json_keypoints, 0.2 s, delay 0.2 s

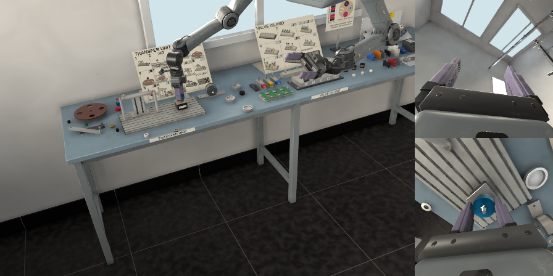R 574 -394 916, 0 0 -100, -71 -71 0, 45. L 422 290 1241, 96 -6 28, 18 90 -40, 94. Base. Camera 1478 1294 1871, -44 -71 -55, -81 57 -9
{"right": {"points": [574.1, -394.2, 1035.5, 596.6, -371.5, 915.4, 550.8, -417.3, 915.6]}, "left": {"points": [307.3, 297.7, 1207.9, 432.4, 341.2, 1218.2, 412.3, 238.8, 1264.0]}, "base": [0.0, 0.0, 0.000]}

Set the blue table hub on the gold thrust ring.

{"right": {"points": [574.6, -394.1, 1026.6, 593.7, -374.9, 906.6, 555.0, -413.7, 906.7]}, "left": {"points": [307.6, 297.6, 1207.6, 432.7, 341.1, 1218.0, 412.6, 238.7, 1263.8]}, "base": [-0.2, 0.0, 0.000]}
